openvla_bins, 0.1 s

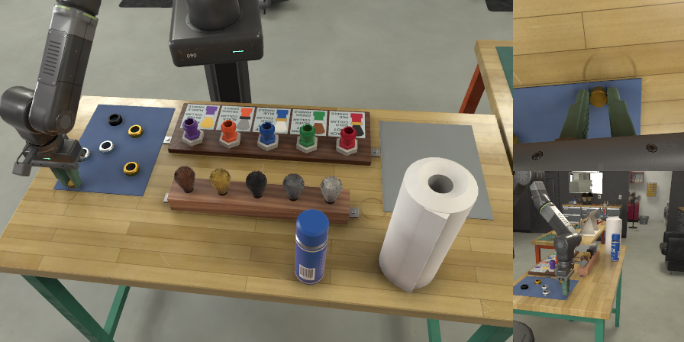R -427 23 1021, 6 64 77, -99 -7 13, 18. Camera 1566, -6 -64 -77

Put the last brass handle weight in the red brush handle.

131 123 122 128 128 128 31
